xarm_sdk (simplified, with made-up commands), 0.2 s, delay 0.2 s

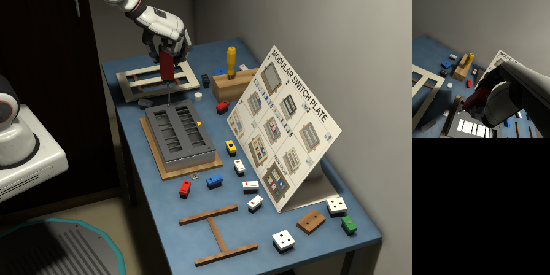R 565 -78 249, 1 2 -100, 88 -47 -1, 35, tips 27 36 176, 34 93 178, 9 92 177, -15 61 79, -31 59 72. Base. Camera -160 -1231 1155, 45 59 -67, 79 -61 -1
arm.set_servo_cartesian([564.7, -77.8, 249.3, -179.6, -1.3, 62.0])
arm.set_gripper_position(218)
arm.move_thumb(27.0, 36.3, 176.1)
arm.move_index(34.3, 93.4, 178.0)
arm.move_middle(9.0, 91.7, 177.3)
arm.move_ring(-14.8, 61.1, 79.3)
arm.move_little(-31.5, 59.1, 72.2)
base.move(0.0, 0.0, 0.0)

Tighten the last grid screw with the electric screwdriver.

arm.set_servo_cartesian([562.6, -77.7, 240.2, -179.3, -1.1, 62.0])
arm.set_gripper_position(126)
arm.move_thumb(30.0, 78.3, 161.1)
arm.move_index(30.5, 70.5, 170.8)
arm.move_middle(7.4, 72.5, 168.2)
arm.move_ring(-15.1, 61.6, 78.9)
arm.move_little(-30.4, 59.0, 72.8)
